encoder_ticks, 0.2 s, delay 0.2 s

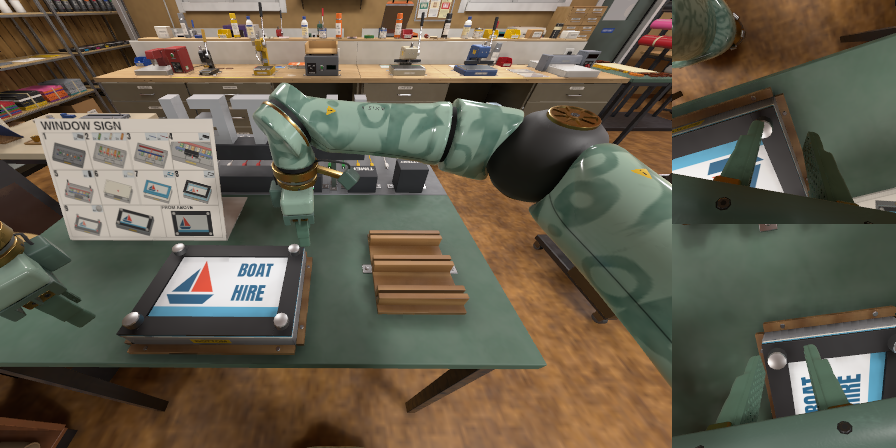R joints 110 0 -93 78 -116 108 128, 487 63 135, 1 0 -100, -100 -9 -1, 38. L joints 60 96 -40 135 136 -115 -131, 329 387 135, 2 1 -100, 52 86 2, 38. Torso joints 266. Base. Head 0 44. Camera 179 1 454, 72 0 -70, 0 -100 0
3296,2049,994,2934,730,3279,3503,38,2733,3135,1590,3590,3597,738,557,38,266,0,0,2048,2049,2549

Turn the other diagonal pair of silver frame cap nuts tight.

3332,2177,1016,3103,748,3312,3531,38,2809,3284,1522,3538,3647,775,365,38,267,0,0,2048,2048,2549
